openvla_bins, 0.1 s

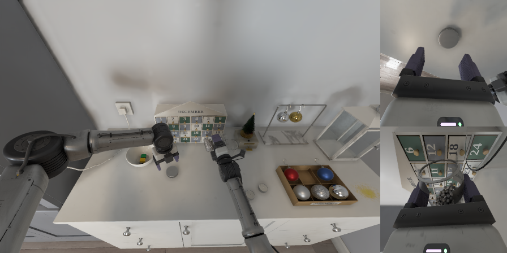R 133 79 737, -19 -66 72, 18 70 69, 71. L -105 160 653, 0 73 68, 86 -35 37, 76. Base. Camera 1522, 0 -73 -68

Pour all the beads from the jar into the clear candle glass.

130 127 127 125 119 137 166 125 123 121 128 128 128 205 128 128 128
